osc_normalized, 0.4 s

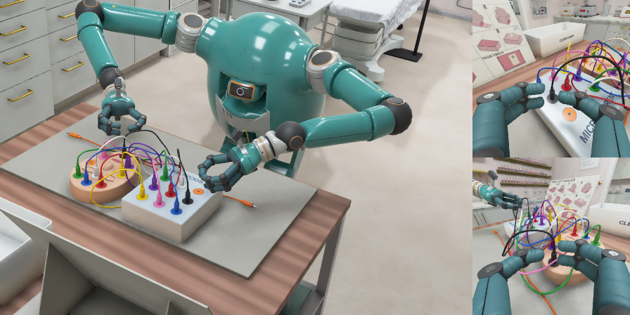R 583 -124 113, 68 71 -17, 73 -69 4, 17, tips 0 -18 129, 12 17 131, -12 16 131. L 680 168 130, 69 -61 -38, -68 -72 -9, 18, tips 0 18 130, 12 -17 130, -12 -17 131. Base. Camera 1681 721 912, -77 -36 -53, -47 88 9

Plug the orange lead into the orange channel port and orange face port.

[-0.077, -0.075, 0.265, -0.298, 0.062, 0.327, 0.72, 0.000, 0.000, 0.000, 0.000, 0.000, 0.000, 0.000, 0.007, -0.001, -0.072, 0.061, 0.246, 0.315, 0.182, -0.104, 0.72, 0.000, 0.000, 0.000, 0.000, 0.000, 0.000, 0.000, 0.000, 0.000, 0.000, 0.000, 0.000]
